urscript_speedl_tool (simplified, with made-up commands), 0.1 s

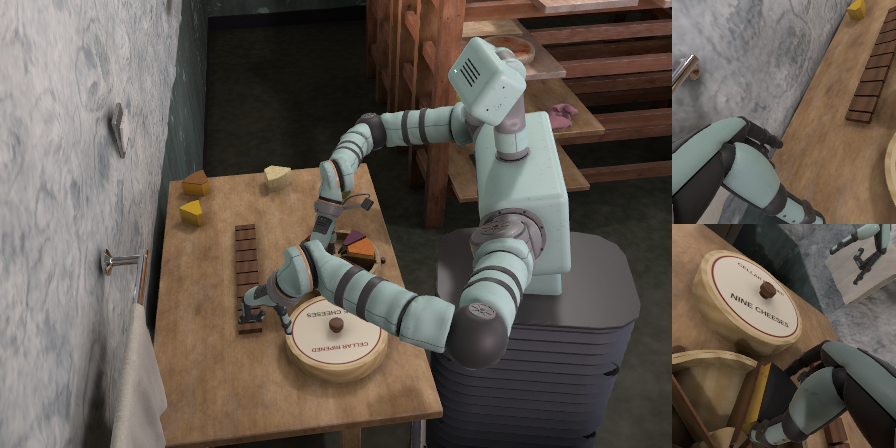R -48 1015 1130, -1 100 0, -45 -1 -89, 38, tips 13 4 105, 13 72 105, 5 37 53. L -147 902 843, 0 100 0, 95 0 -30, 55, tips 13 6 104, 13 -85 105, 6 -37 62. Base. Camera 1098, -1 62 78, 100 2 0

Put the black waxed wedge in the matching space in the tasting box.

right: speedl(in_tool([-0.001, -0.004, 0.029, 0.00, 0.00, 0.00]), a=5)
right: rq_move(182)
right: set_thumb([0.000, 0.000, 0.000])
right: set_index([0.000, 0.000, 0.000])
right: set_middle([0.000, 0.000, 0.000])
left: speedl(in_tool([0.000, 0.000, 0.000, 0.00, 0.00, 0.00]), a=5)
left: rq_move(81)
left: set_thumb([0.000, 0.000, 0.000])
left: set_index([0.000, 0.000, 0.000])
left: set_middle([0.000, 0.000, 0.000])
set_base([0.000, 0.000, 0.00])
